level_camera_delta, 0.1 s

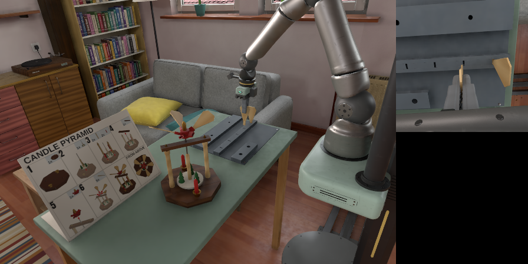R 174 532 1144, -5 100 2, 59 2 81, 2. Base. Camera 642, -4 48 88, 100 7 0

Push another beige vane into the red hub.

R493481466512485498498
